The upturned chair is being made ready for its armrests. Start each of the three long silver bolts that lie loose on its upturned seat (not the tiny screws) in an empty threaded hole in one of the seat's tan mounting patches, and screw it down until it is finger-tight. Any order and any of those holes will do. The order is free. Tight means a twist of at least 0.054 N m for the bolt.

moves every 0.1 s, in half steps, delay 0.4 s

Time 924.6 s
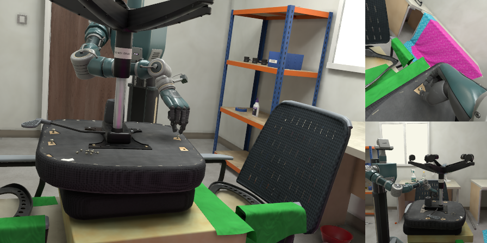C512 R504575565504600496564495424006t515531624i516561626m507544574r490540566l478539559e409532618

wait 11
R499508502
R499516502
R501518503
R501514503
hold
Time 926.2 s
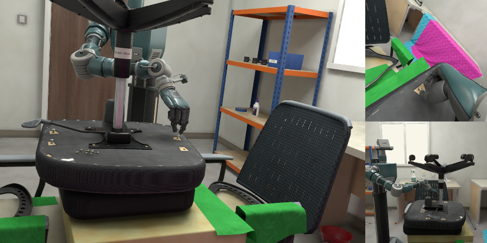C512 R504575565504600496564494424007t515531625i516562626m507544574r490540566l478539559e409533618

R498504504
hold
R499500502
hold
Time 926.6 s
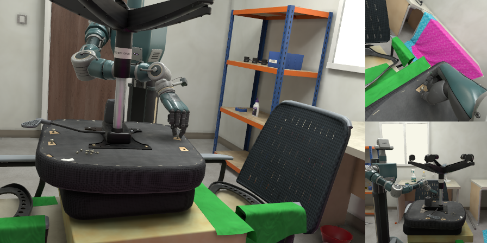C512 R504578565504600496564494424007t515531625i516562626m507544574r490540566l478539559e409534618

hold
hold
Rt500506500i501494500
hold
Rt500506500i501494500
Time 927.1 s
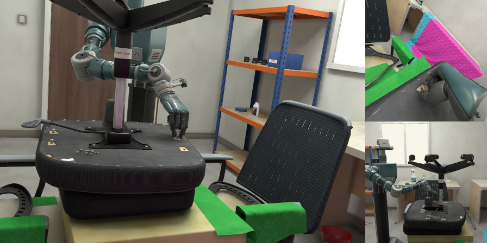C512 R504578565504600496564494424007t515531625i516562626m507544574r490540566l478539559e409534618

Rt500505500i500498500
Rt500506498i500493498
Rt501511496i502487495m500500497r500500497l501500498
Rt501516494i503482493
Rm500500497r500500497l501500497
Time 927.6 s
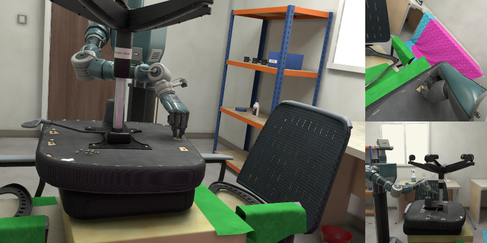C512 R504578565504600496564494424000t515536625i516558626m507544574r490540566l478539559e409534618

Rt502516494i503483493m500500497r500500497
Rm500500497l500500498
Rm500500497r500500497l500500498
hold
Rt501516494m500500497r500500497l500501498
hold
Rm500500497r500501497l500501498
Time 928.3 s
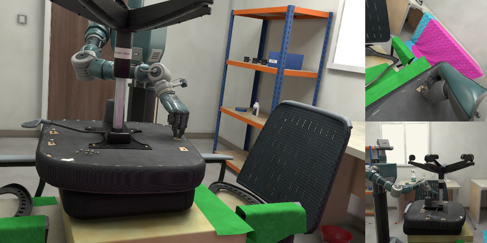C512 R504579565504600496564494424000t516537624i517556626m507544568r490540560l479540555e409534618

hold
Rm500501498l500501498
Rm500501498r499501499
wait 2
R499500502t502523490i504476489r500501500
R499502502t503527488i505472486
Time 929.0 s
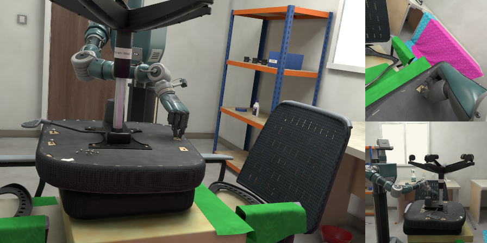C512 R504579565504600496564494424000t515538624i517556626m507545563r490542556l478542551e409534618

Rt503528487
Ri506472486
Rr500501499
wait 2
Rt509526488i506471486
Rt511526488
Rt511526488
hold
Rt503523489i505473486
R496500509t498509495i505475487
Rt495508495i503485493
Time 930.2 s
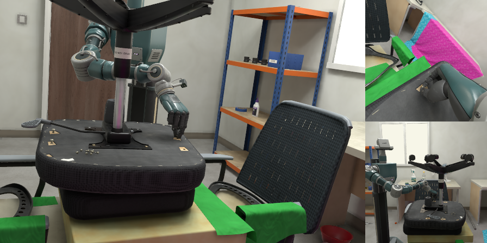C512 R504579565504600496564494424000t520538624i516556626m507545563r490543556l478542551e409534618

hold
R496500509t495508495
Rt495508496
Ri503483493
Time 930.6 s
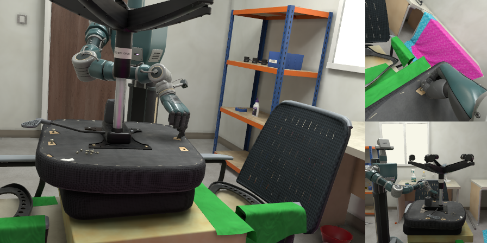C512 R505579564504600496564494424000t528556617i517552625m507545563r490543556l478542551e409534618

Ri502490496
Rt495507496
R499498502i502489496
R503494499
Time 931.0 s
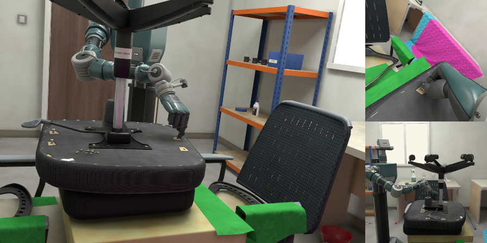C512 R505579565504600496564494424000t527558616i516554625m507545563r490543556l478542551e409534618

R503486499
R498480504
R495478507
R492480508
hold
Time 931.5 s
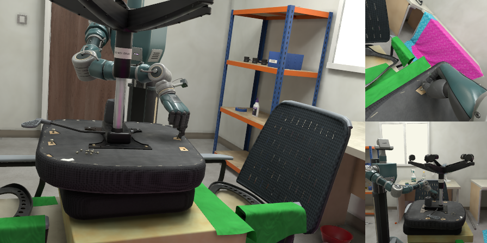C512 R505578565504600496564495424000t527558616i516554625m507545563r490543556l478542551e410534618

hold
hold
R501498503
hold
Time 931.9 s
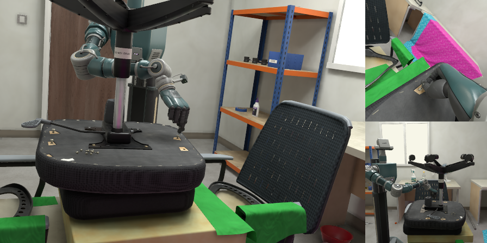C512 R504574565504600496564494424000t527557616i517553625m507545563r490543556l478542551e409533618

R501498503
hold
R501498503
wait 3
Rt490488506i501503501
Rt491489505
Rt491489505
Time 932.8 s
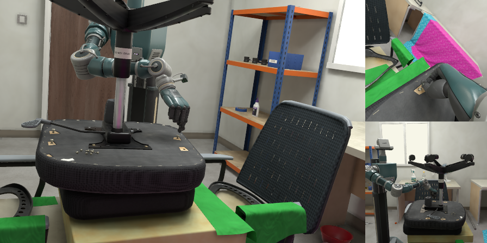C512 R504574566504600496564495424000t527557616i517553625m507545563r490543556l478542551e409533618

Rt491489504i501503500
Rt491489504
Rt491489504
Rt494489502i501503500
Rt497490502i501503500
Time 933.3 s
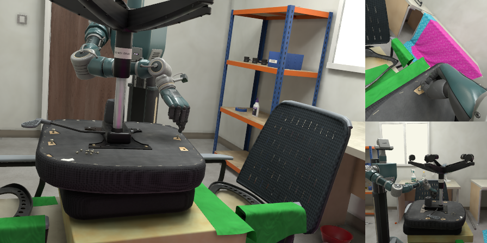C512 R504574566504600496564494424000t526552619i517554625m507545563r490543556l478542551e409533618

Rt498490501
Rt498490501i502503500
Ri502503500
hold
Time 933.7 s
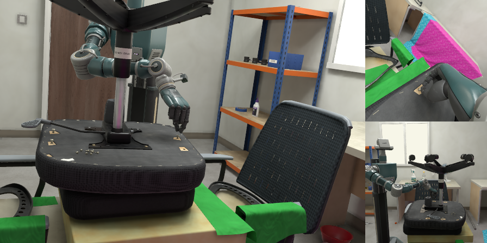C512 R504574566504600496564495424000t517538623i518559625m507545563r490543556l478542551e409533618

Rt500490501i501503500
Ri501503500
Rt500493500i500503500
Ri500503500
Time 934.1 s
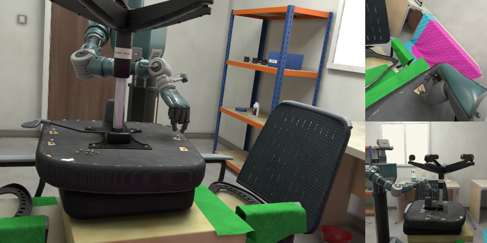C512 R504574566504600496564495424011t515528624i520563625m507545563r490543556l478542551e409533618

Ri500504500
Ri500504500
Ri500504500
hold
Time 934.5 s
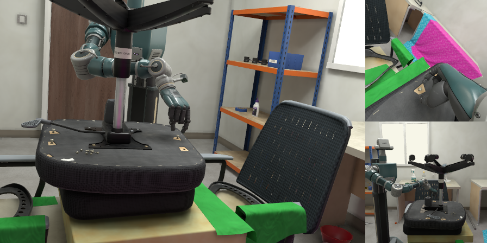C512 R504574566504600496564495424021t515520624i521566625m507545563r490543556l478542551e409533618

hold
hold
Rt500503500i495501500m499498512r500497510l501497509
Rt500509500i494495500
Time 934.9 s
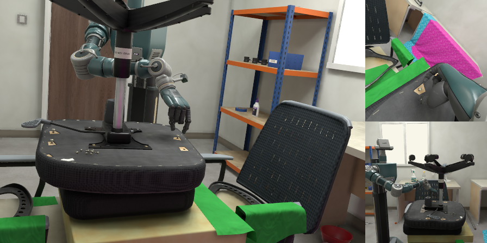C512 R504574566504600496564495424024t515520624i521571625m507545563r490543556l478542551e409533618

Rt500511500i496491500
Rt500503500i499498500l500500502
Rt500508498i500493498m500501499r500500499l500501499
Rt500502500i500497500m500501500r500500501l500501500
Rt500502499i500496499r500500501
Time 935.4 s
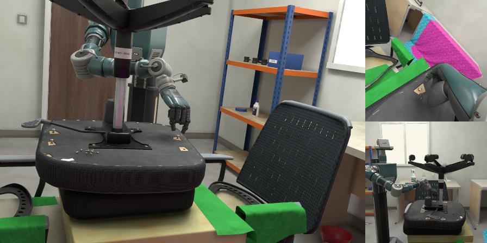C512 R504574566504600496564495424014t515527624i516568626m506543574r490540565l479538559e409533618

Rt501506499i501492498m500500498r500500498l500500498
Rt500498500i499501500m500500501r499500500l500499500
Rt500502500i500497500m500499500r500500499l500500499
Rt499497502i499504502m500500502r500500502l500500501
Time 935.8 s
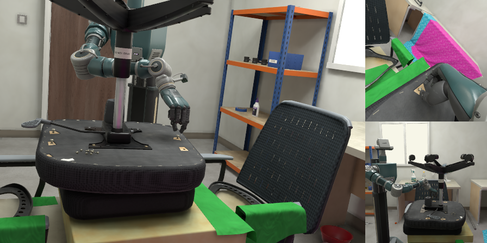C512 R504574566504600496564495424007t515531624i516563625m506544574r490540566l479539560e409533618

Rt500502500i500499500m501500500r500500501
Rt501509498i501492498m500500498r500501498l501500499
Rt500499500i500501500m500500501r500500501l501500501
Rm500500501r500500501
Rm500500501l500500501
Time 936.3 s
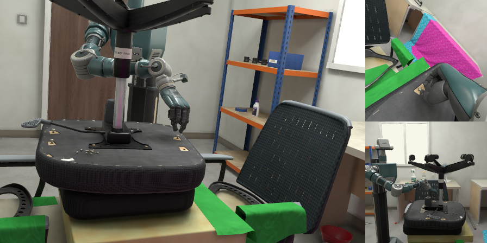C512 R504574566504600496564495424005t515532624i516561625m506543574r490540566l478539559e409533618

Rt500498501
hold
hold
R499508502
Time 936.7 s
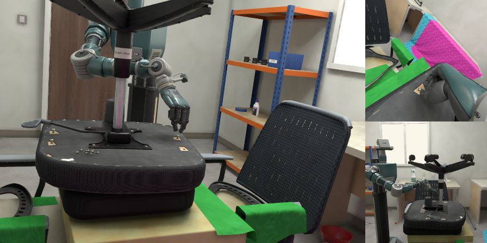C512 R504574566504600496564495424006t515531624i516562625m506543574r490540566l479539560e409533618

R497518501
R497522501
R499516502
R501510503
R501506503
hold
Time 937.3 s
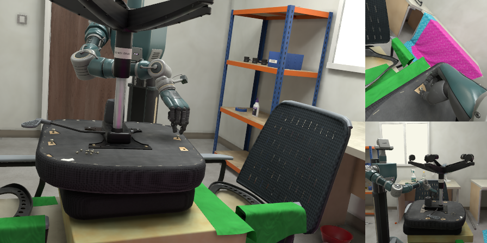C512 R504576565504600496564495424006t515532625i516562625m506543574r490540566l479539560e409534618

hold
hold
hold
hold
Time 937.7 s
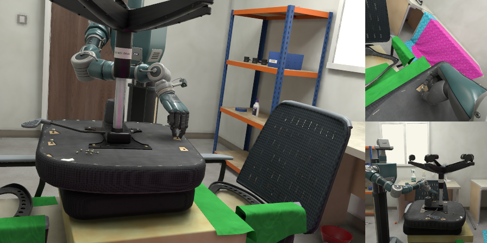C512 R504579565504600496564494424006t515532625i516562625m506543574r490540566l479539560e409535619

Rt500506500i500496501
hold
Rt500506500i501495500
Rt500506499i501492499
Rt500505498i501493498r500500499
R499500502t501512496i502486495m500500497r500500497l500500498
Rt502518493i504480492l501500497
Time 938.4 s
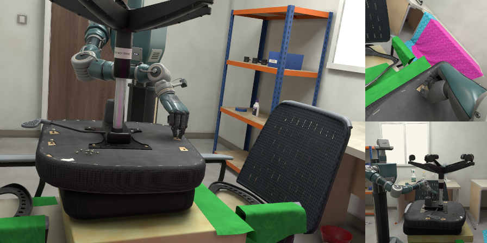C512 R504579565504600496564494424000t515536625i516559626m506543574r490540566l479539560e409535619

Rt502519493i504480492m500500497r500500497
Rm500500497r500500497l501501497
Rt502519492i497483492m500500497r500500497
Rt503516493i497494497m500500497r500500497l500500498
Rm500500497r500500497l500500498
